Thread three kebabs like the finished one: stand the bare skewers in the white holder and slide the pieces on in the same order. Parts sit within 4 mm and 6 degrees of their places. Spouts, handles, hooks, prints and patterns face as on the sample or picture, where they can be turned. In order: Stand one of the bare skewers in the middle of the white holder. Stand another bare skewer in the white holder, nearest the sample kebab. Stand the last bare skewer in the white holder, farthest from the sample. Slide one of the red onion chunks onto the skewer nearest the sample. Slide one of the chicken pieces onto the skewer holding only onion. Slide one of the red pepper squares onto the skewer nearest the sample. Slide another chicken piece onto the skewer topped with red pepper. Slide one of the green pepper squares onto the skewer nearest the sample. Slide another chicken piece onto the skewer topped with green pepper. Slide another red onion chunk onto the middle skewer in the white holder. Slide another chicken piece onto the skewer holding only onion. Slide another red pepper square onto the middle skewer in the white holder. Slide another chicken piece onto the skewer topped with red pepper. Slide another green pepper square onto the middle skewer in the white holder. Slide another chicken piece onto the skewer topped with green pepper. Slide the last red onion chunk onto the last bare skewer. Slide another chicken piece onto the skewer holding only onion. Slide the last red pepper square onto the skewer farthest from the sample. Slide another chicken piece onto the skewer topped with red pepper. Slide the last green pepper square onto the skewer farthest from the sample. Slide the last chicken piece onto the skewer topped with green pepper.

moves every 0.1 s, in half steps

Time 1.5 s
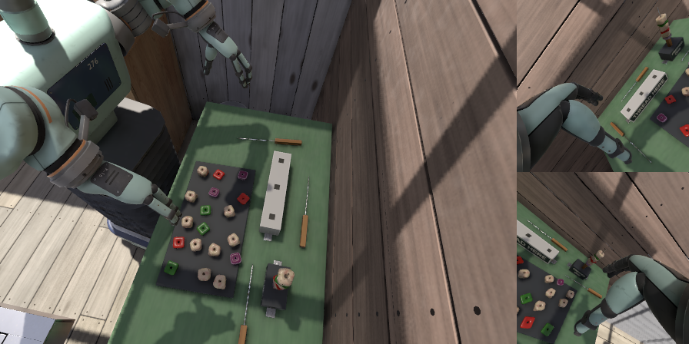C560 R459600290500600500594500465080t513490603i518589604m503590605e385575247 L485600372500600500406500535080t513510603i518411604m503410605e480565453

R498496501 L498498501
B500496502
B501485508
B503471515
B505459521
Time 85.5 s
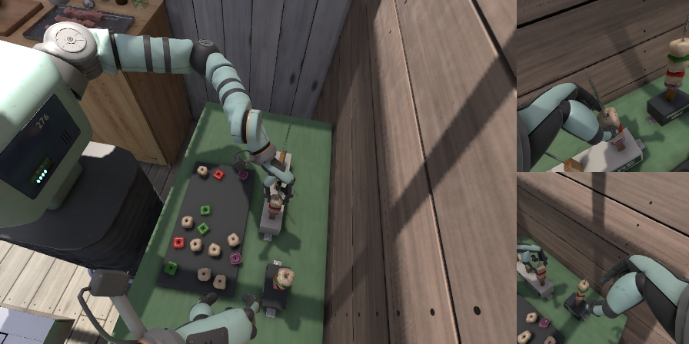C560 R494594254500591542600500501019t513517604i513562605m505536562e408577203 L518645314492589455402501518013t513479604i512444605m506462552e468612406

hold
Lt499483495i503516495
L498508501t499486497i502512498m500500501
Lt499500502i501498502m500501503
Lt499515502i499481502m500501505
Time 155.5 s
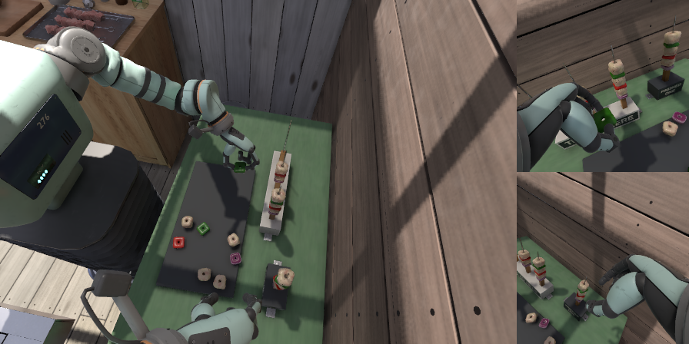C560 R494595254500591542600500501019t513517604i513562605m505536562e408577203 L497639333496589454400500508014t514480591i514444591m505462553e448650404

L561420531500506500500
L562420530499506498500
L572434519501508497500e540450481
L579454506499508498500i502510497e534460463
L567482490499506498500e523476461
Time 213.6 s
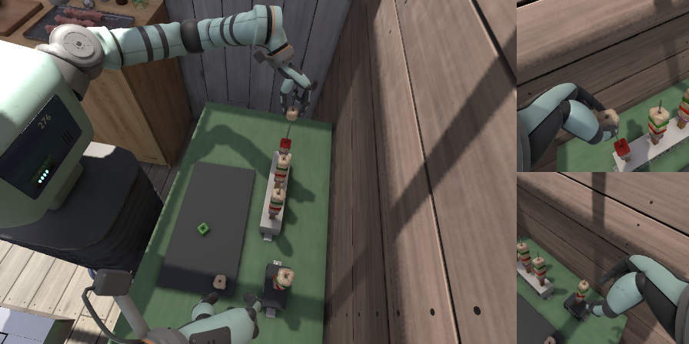C560 R495595255499591542600500501019t513517604i513562605m505536562e408577203 L527617363492589456402500518012t513478604i512443605m505463553e456612429

hold
hold
L497502499
L499510498
L499518498
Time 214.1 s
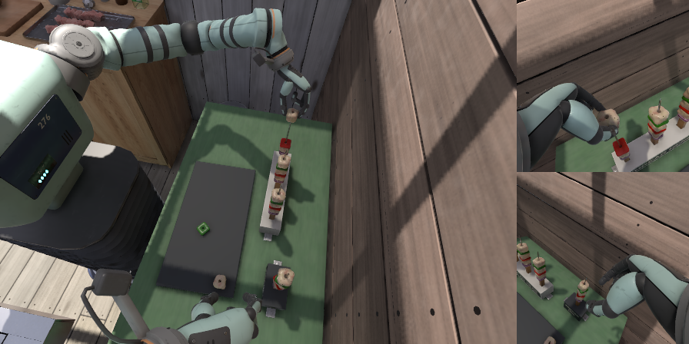C560 R494595255499591542600500501019t513517604i513562605m505536562e408577203 L527619363492589456402500518012t513478604i512443605m505463553e456613429

L497528499
L496538500
L497550502
L498568501
L500578500
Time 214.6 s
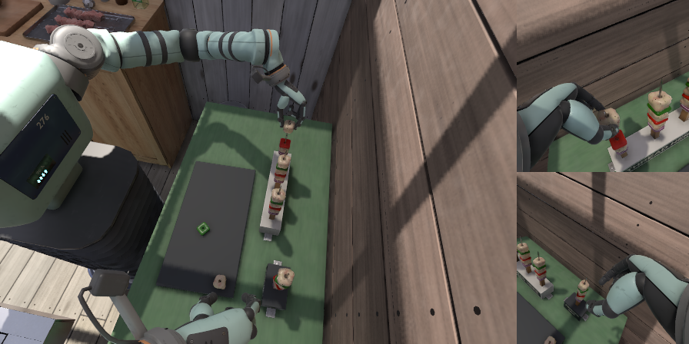C560 R494594255500591542600500501019t513517604i513562605m505536562e408577203 L527632363492589455402500518012t515477604i512443605m505463553e454619430

L500578500t499483495
L500572500
L498554501
L497534502
L498518501
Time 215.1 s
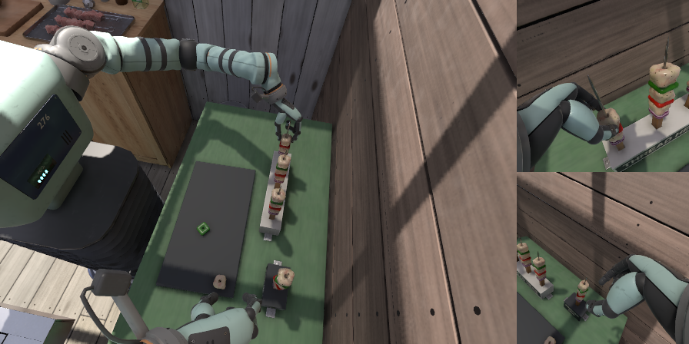C560 R494594255500591542600500501019t513517604i513562605m505536562e408577203 L527645363492589455402500518012t514477604i512443605m505463553e450627430

L497510499
hold
hold
hold
Lt499484495i503516495
Lt498492499i502507500m500500501
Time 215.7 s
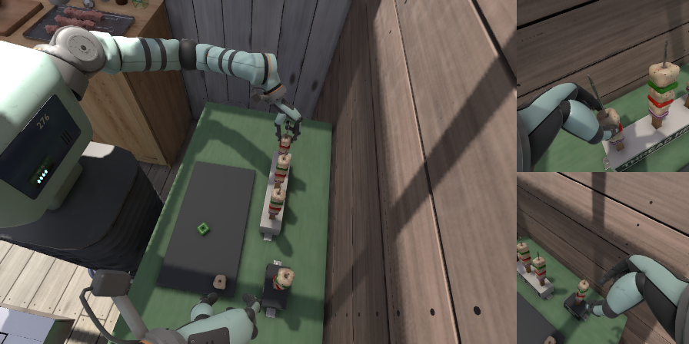C560 R494595255500591542600500501019t513517604i513562605m505536562e408577203 L527645363492589455402500518012t514477604i513443605m505463553e450627430

Lt498508502i500492502m500501504
Lt499523502i500476501m500502506
Lt499528500i499473499m500501507
Lt501522498i500480497m500500505
Lt500514497i500489497m500499504
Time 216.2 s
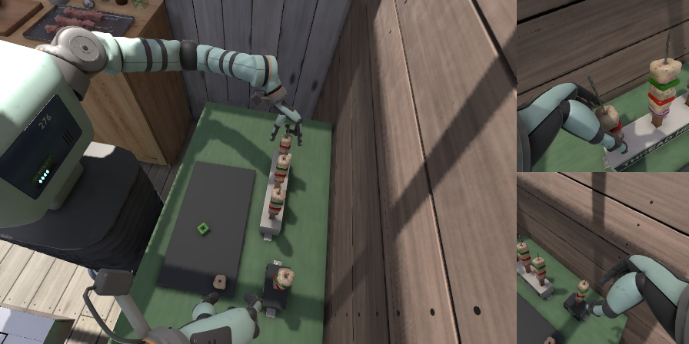C560 R495595255499591542600500501019t513517604i513562605m505536562e408577203 L527646363491589456402500518050t512503605i512416605m505464560e450628430

hold
hold
hold
L495474515504500500500t500495501i500505502
L484452531511500498500t500491499i500511497
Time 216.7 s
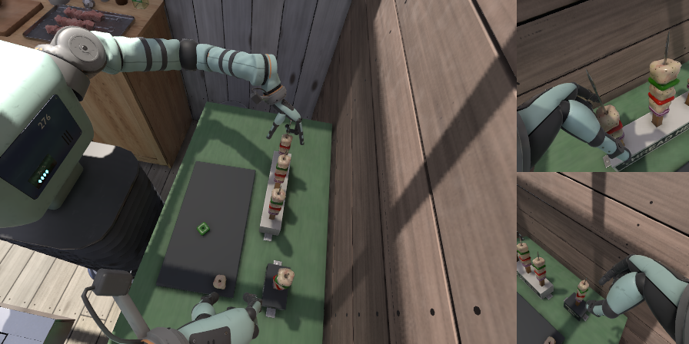C560 R495595255499591542600500501019t513517604i513562605m505536562e408577203 L527644364492590457402500518058t512509604i513412604m505463563e450626431

L454448537510506497500t500488495i500515491
L426460535508514498500t500488488i500512487e462478549
L406480522503520501500t500489488i500510490e453490549
L398502501499524503500i500503495e452500541
L412524467498526504500t500496496i500503498
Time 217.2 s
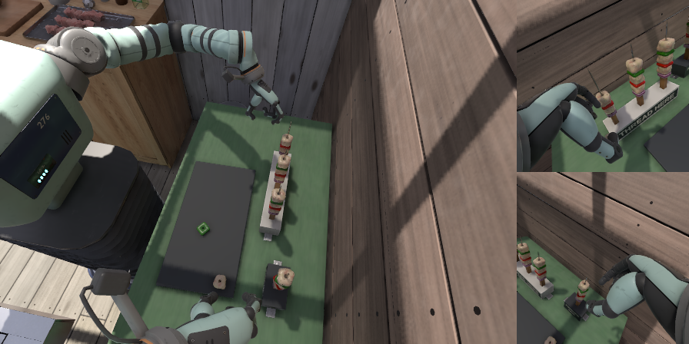C560 R494594255499591542600500501019t513517604i513562605m505536562e408577203 L507637370488592463405500531030t513490592i513432592m505463563e440621443

L431538436498526504500t500497498
L445548421498526504500t500499500i501505499m500500499
L451548415497524502500t500499500i500501500m499500500
L455548413497522502500m499500500
L455548413497522502500m500500501e519556446
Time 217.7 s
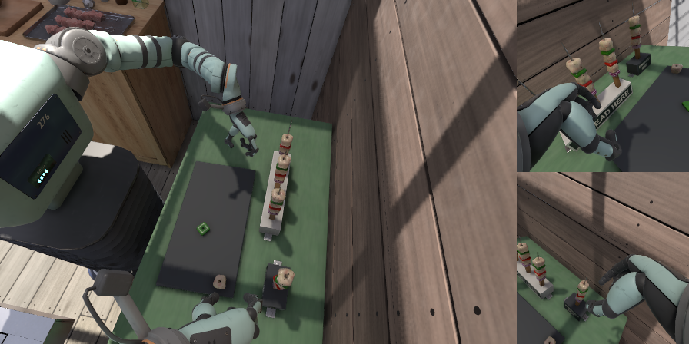C560 R495595255499591542600500501019t513517604i513562605m505536562e408577203 L492650350478591465414499552026t513488591i513434591m505463562e442631436

L455548413497522502500m501500500e516558441
L455548413497522502500e514552438
L456548415497522502500e511548437
L456548415497522502500e507546435
L457548416497522499500
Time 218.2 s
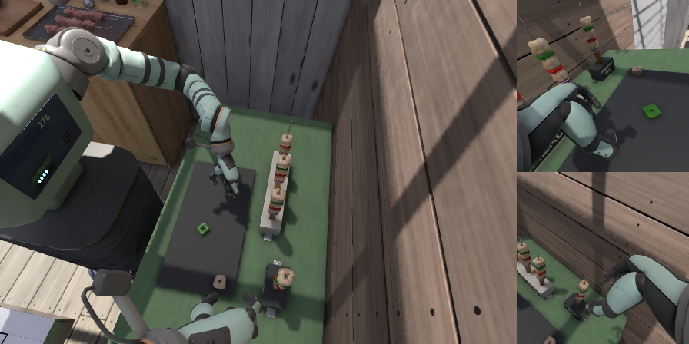C560 R494595255499591542600500501019t513517604i513562605m505536562e408577203 L480664325469590468427499569026t513488591i513434591m506463562e445645419

L458546418497522499500
L464538433498518501500
L474526453498512501500
L486512476
L494502494
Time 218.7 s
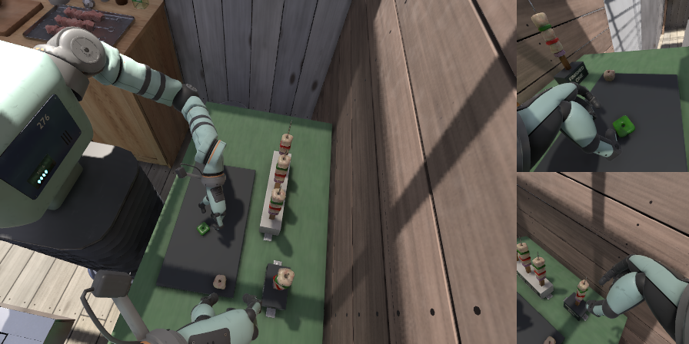C560 R494595254499591542600500501019t513517604i513562605m505536562e408577203 L472674309464589472438500578026t513488591i513434591m506463562e446652407

hold
hold
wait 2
L499496503
L500496504
hold
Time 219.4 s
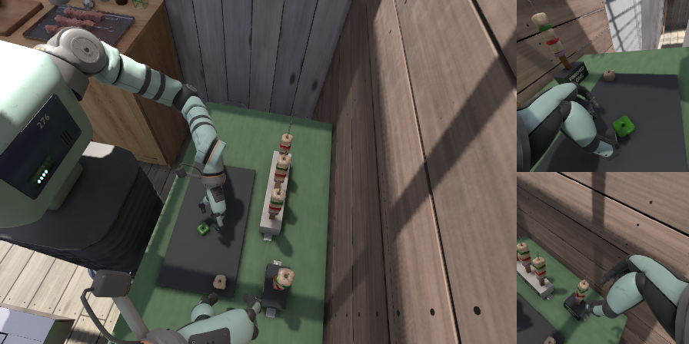C560 R494595254499591542600500501019t513517604i513562605m505536562e408577203 L472674310464589472438500578026t513488591i513434591m506463562e446652407

hold
hold
L486512492499498498500
L475526485499496498500
L473532486500496500500
L478532487500496500500t500497500i500503500
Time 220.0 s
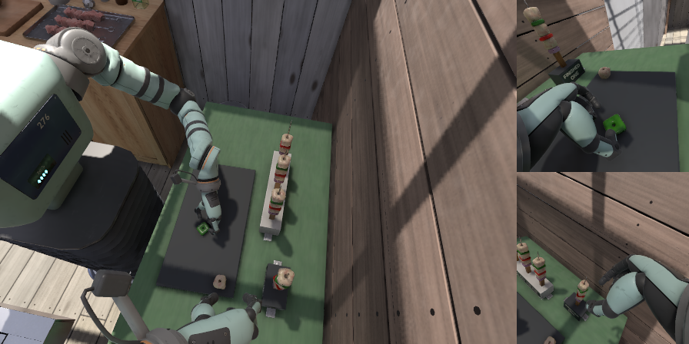C560 R494595254499591542600500501019t513517604i513562605m505536562e408577203 L469679307465589471436500577026t513488591i513434591m506463562e442655405

L486532492t501495500i501505500
L492528498
L496516500i501505500
Li500505500
Lt500499500i500505500
